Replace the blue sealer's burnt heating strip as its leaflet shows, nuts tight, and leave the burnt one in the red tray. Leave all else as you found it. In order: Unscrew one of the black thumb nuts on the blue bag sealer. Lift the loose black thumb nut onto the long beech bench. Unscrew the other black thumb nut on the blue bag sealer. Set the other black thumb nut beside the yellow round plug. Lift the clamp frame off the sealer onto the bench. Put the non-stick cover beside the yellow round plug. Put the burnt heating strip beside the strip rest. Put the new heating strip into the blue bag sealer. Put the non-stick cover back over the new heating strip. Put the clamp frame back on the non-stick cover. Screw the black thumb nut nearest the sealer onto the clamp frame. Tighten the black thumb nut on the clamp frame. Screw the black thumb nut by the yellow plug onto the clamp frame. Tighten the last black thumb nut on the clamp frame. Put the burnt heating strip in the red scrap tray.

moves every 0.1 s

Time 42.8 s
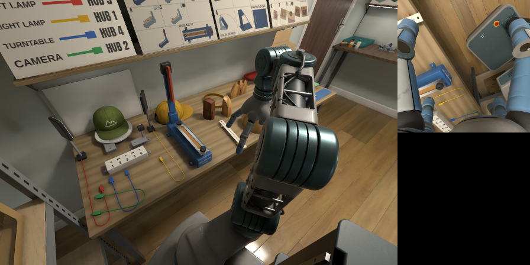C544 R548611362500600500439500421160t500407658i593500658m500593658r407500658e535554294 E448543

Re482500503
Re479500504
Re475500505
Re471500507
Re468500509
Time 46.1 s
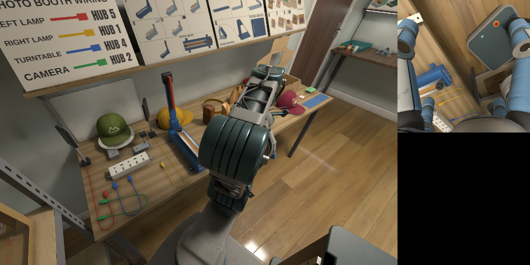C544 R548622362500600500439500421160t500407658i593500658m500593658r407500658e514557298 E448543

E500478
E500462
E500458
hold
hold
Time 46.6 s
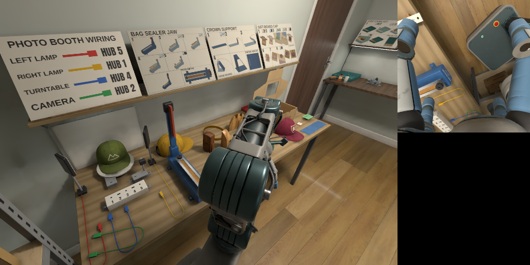C534 R548626361500600500439500421160t500407658i593500658m500593658r407500658e514560297 E448534

hold
hold
hold
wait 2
R486505505500510500500t500508500i492500500m500492500r508500500e500499498
R472511509500521500500t500512500i488500500m500488500r512500500e496499498
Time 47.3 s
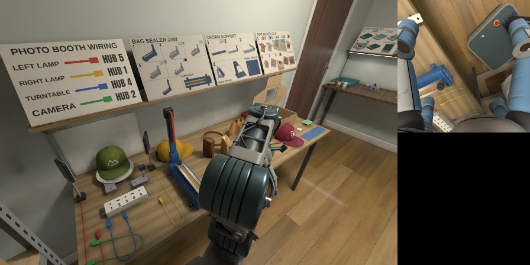C533 R546627362500600500435500424160t500409658i592500658m500592658r408500658e514561297 E448533

R460516513500528500500t500511500i489500500m500489500r511500500
R454518515500532500500t500511499i490500499m500490499r510500499
R451519516500535500500t500511500i489500500m500489500r511500500
R451519516501536500500t500511500i489500500m500489500r511500500
R454518515501534500500t500512500i488500500m500489500r511500500
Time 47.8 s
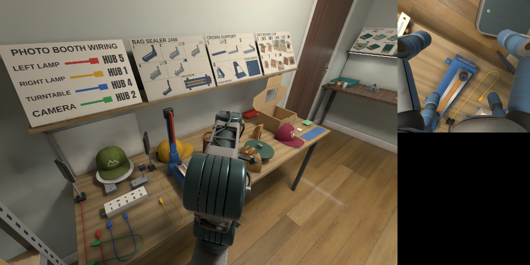C533 R522637369501600500403501474127t500428658i574500658m500574658r426500658e506561300 E448533

R457517513500531501500t500511500i489500500m500489500r511500500
R463514511501528501500t500511500i489500500m500489500r511500500
R469512509501523501500t500512500i489500500m500489500r511500500
R482507505500513501500t500512500i489500500m500489500r511500500
R494502502500504500500t500512500i488500500m500489500r511500500
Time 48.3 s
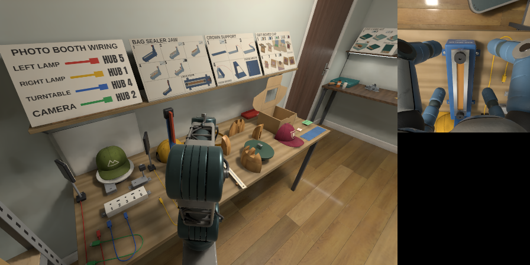C533 R505644374500600500402500518092t500446658i558500658m500558658r442500658e499559305 E448533

Rt500512500i488500500m500488500r512500500
Rt500512500i488500500m500488500r512500500
Rt500513500i487500500m500487500r513500500
Rt500512500i487500500m500487500r513500500
R500500500t500506500i487500500m500487500r513500500
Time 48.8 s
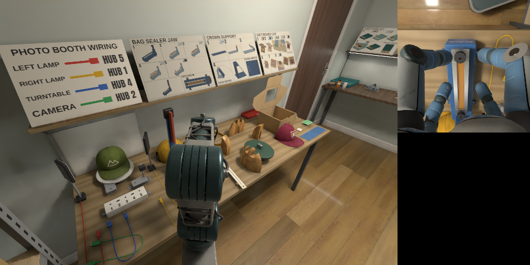C533 R504644374500600500402500518055t500466658i539500658m500540658r460500658e499559305 E448533

Rt500504500i494500500m500494500r506500500
Ri495500500m500494500r506500500
R500503503500512500500t500507498i492500497m500492497r508500497
R501508508499534501500t500501500i498500500m500497500r503500500
R501513510499550501500t500499500
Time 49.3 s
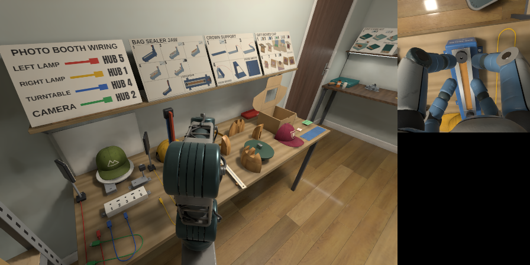C533 R505645376500600500408500540037t500472657i529500657m500529657r471500657e497559308 E448533

R501515507499555500500i502500501m500502501r498500501
R500516503500555500500
R500516501501555500500
R500517501501555499500
R499518501500555499500
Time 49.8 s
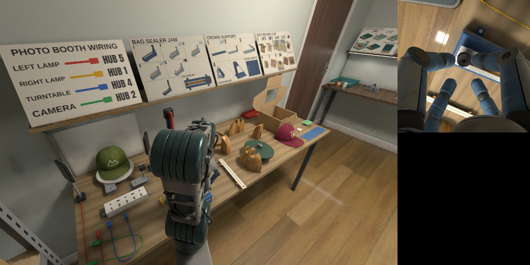C533 R505654378499600500485500599042t500469657i530500658m500531658r469500658e491558315 E448533

R499519501500549500500
R500520500500539500500
R501519500500525500500
R500516500500511500500
R500511500
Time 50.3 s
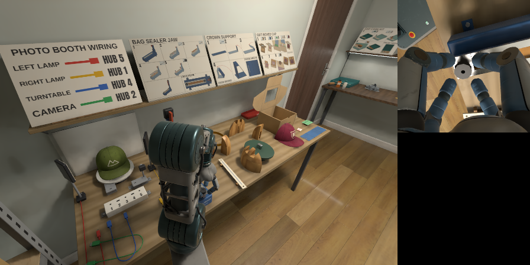C533 R505664378499600499544501590042t500469657i530500658m500531658r469500658e489558322 E448533

hold
hold
R500499500t500505500i495500500m500495500r505500500
R500498500
Rt500505500i495500500m500495500r505500500
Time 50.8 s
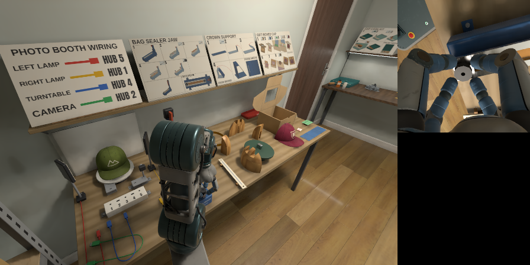C533 R505665378499600500543501590034t500474657i526500657m500527658r473500658e490558322 E448533

R500499500500496500500t500505500i495500500m500494500r505500500
R500500500501477500500t500505500i495500500m500495500r505500500
R500500500501457500500t500505500i495500500m500495500r505500500
R500499500500447500500t500500499i495500500m500494500r506500500
R500500500500444500500i499500500m500494500r500500499
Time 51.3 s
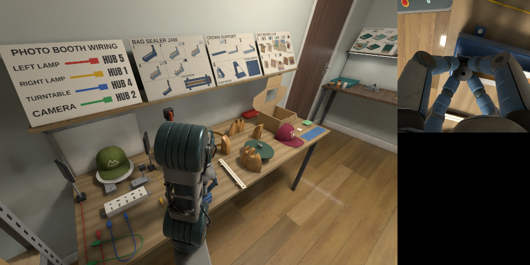C533 R505664378499600500483500598025t500477658i522500658m500521658r477500659e492557321 E448533

R500500500500444500500t500507497i492500496m500492496r509500496
R500500500500444500500t500517493i479500488m500480488r522500488
R500500500500444500500t500524488i467500479m500469479r533500479
R500500500501445500500t500524487i465500477m500467477r535500477
R501500500501445500500r534500478
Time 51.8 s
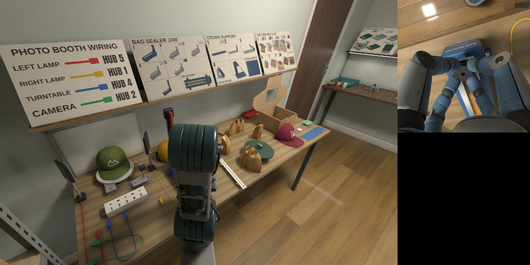C533 R505665378500600500407500536021t500479657i520500657m500519657r479500657e498557320 E448533

R501499500500444500500m500468478
R501499501500444500500
R501499501501445500500
R501499501501445500500
R501499501501444500500
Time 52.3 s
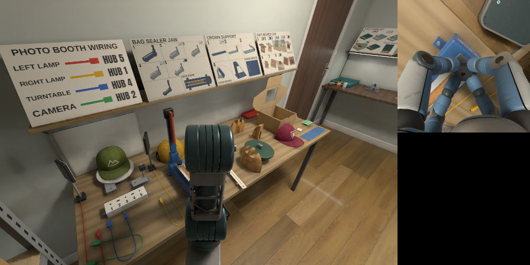C533 R505665378500600500421500439021t500479657i520500657m500519657r479500657e505557320 E448533

R501499501500444500500
R501500501500448501500
R500500502501467501500
hold
hold
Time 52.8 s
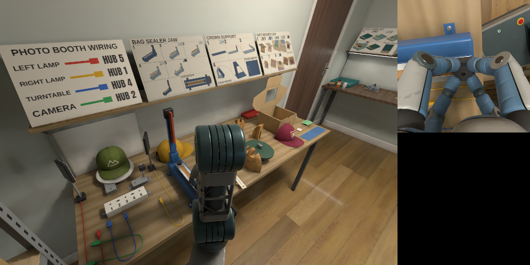C533 R505665378500600500469500405021t500479657i520500657m500519657r479500657e510557320 E448533

R500500502500501500500
hold
Rt500512495i482499491m500482491r518499491e504500500
Rt500499500i501500500m500499500r501500500
Rt500498500i502500500m500502500r498500500
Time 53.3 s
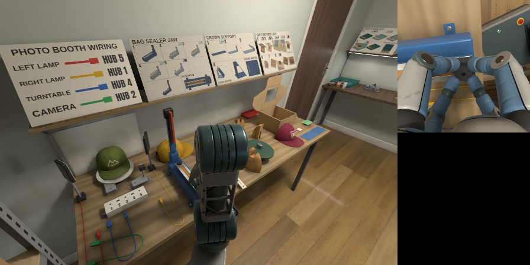C533 R505664378500600500469500405024t500478657i522500657m500521658r478500658e511557320 E448533

Rt500496500i504500500m500504500r496500500
R500500501500513500500t500494500i506500500m500507499r494500499
R500500501500536500500i506500499m500507499
R499500500500552500500i504500500m500506499r496500500
R500500500500557500500m500502500
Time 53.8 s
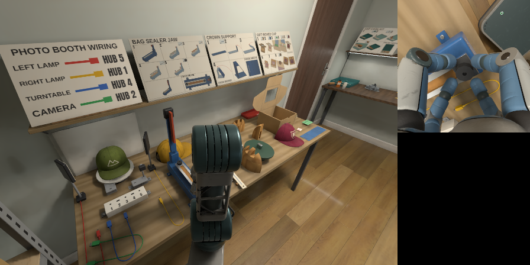C533 R505664378500600500424500435038t500472657i529500657m500529657r472500657e508557319 E448533

R500500500499558500500
R500500500499558500500
R500500500500558500500
R500500500500558500500
R500500500500558500500
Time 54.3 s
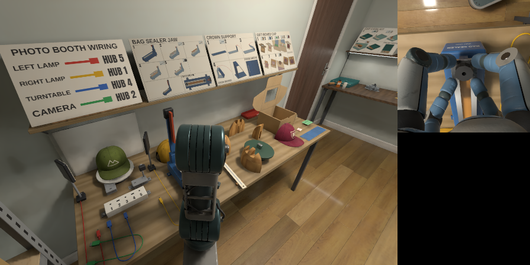C533 R505664378499600500406499535038t500471657i529500657m500529657r472500657e501557320 E448533

R500500500499557500500
R500500500499557500500
R500500500500558500500
R499500500500558500500
R499500500499558500500
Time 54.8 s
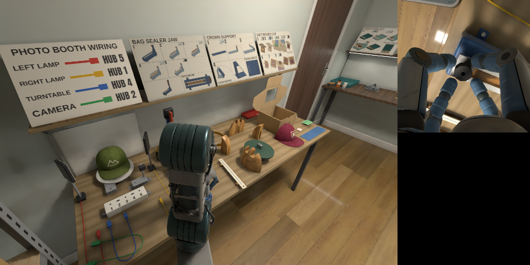C533 R505664378499600500485500599038t500471657i529500657m500529657r472500657e494557320 E448533

R500500500499557500500
R500500500500557500500
R500500499500558500500
R500500500500558500500
R500499501500558500500
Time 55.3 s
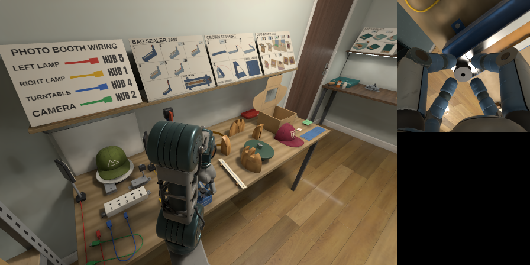C533 R505664378499600500579501561038t500471657i529500657m500529657r472500657e489558322 E448533

R500499500500558500500
R500500499499557500500
R500500500499557500500
R500500500500558500500
R500500500500558499500
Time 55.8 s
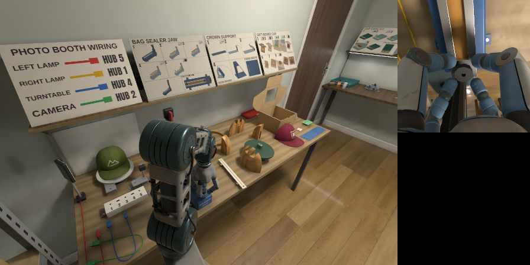C533 R505664378499600500592501461038t500471657i529500657m500529657r472500657e485558323 E448533

R500500500500558499500
R500500500500558500500
R500500500500558500500
R500500499500557500500
R500500500500545500500
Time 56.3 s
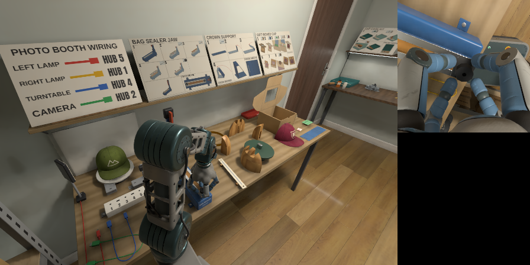C533 R505664378499600500513500401038t500471657i529500657m500529657r472500657e482558323 E448533

R500499500500523500500
hold
hold
hold
Rt500504500i495500500m500496500r504500500
hold
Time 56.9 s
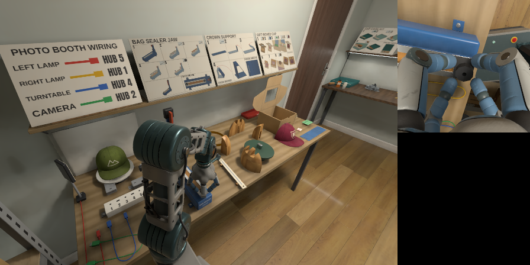C533 R505664378499600500501500400037t500472657i528500657m500528657r472500657e481558323 E448533

Rt500504500i495500500m500496500r505500500
R500500500500496500500t500504500i495500500m500496500r505500500
R500500500500476500500t500504500i495500500m500496500r505500500
R500500500500455500500t500504500i495500500m500496500r505500500
R500500500500445500500t500499500i500500499m500501500r502500500
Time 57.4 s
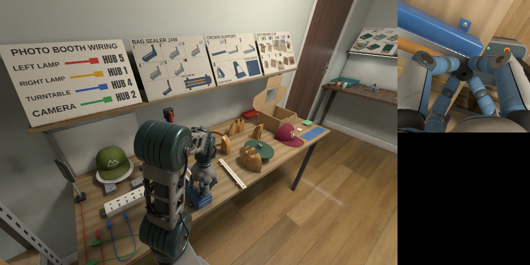C533 R505664378500600500534500406026t500478657i522500658m500523658r478500658e482558323 E448533

R500500500500442500500t500505498i491500496m500492496r508500496
R500501500500442500500t500510495i482500491m500483492r516500491
R500500501501442500500t500515492i476500487m500477488r523500487e509499498
R500500501501442500500t500513493i477500488r522500488
R500500501500442500500t500512494
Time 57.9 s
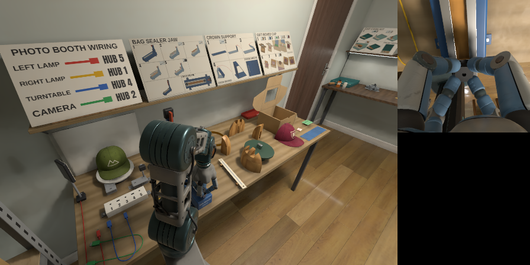C533 R504665378500600500599500484022t500480656i521500657m500522657r480500657e485558322 E448533

R500500501500442500500m500479489
R500500501500442501500
R500500501500442501500
R500500501500442500500
R500500501500442500500
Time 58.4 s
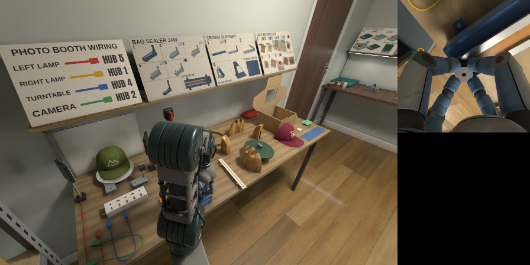C533 R505664378500600500562500578022t500480656i521500657m500521657r480500657e489558322 E448533

R500500501500442500500
R500500501500443500500
R500500501500443501500
R499500501500442501500
R499500501501442500500
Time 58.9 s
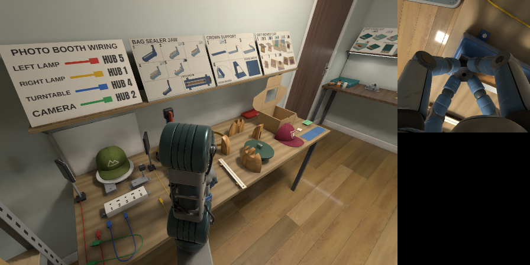C533 R505664378500600499463500593022t500480656i521500657m500521657r480500657e495557320 E448533

R499500501501442500500
R499500501500442500500
R499500501500442500500
R499500501500442500500
R499500501500442500500
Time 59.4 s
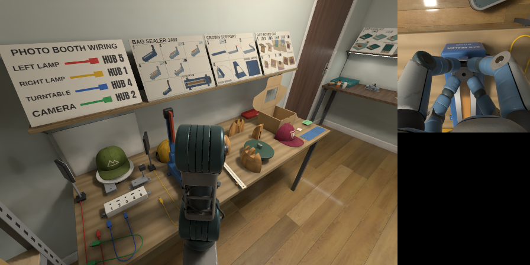C533 R505664378500600500401500512022t500480656i521500657m500521657r480500657e501557320 E448533

R499500501500442500500
R499500501501442501500
R499500500501442501500
R499500500500442500500
R499500500500446500500
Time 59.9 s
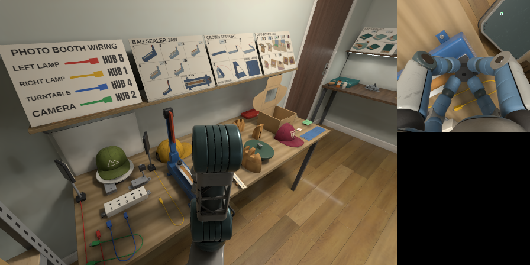C533 R505664378500600500441500419022t500480656i521500657m500521657r480500657e509557320 E448533

R499500500500466500500
hold
R499500500500498500500t500510496i481500490m499483492r518500491
Rt500511495i478500488m499481490r520500489
Rt500512494i477500487m499480489r521500488
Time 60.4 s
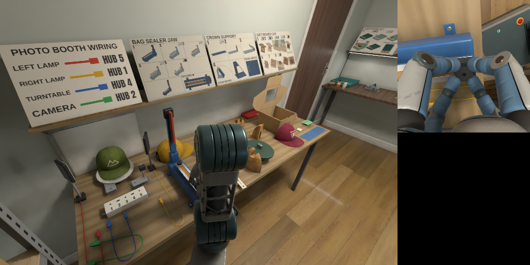C533 R505664378500600499469499405023t500480656i521500657m500521657r480500657e511557320 E448533

Rt500506497i488500494m500489495r511500495
Rt500500499i501500500m500500501r500500501e504500500
Rt500498500i502500500m500502500r498500500
Rt500496500i504500500m500504500r496500500
R500501500500513500500t500496500m500504499r496500499e502500500
